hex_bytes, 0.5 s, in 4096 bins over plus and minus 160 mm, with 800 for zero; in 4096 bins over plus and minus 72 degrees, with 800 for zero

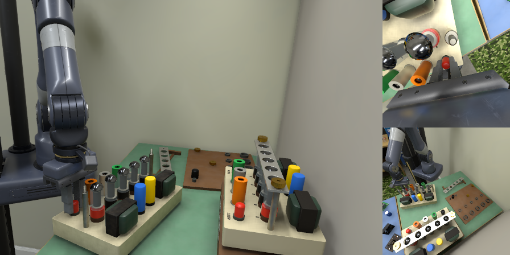R -248 384 585, 0 100 0, -43 1 -90, 18. Base. Camera 1255, 2 29 96, 100 -7 0

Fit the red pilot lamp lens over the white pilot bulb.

80C80B7B6800800800A8E800800800
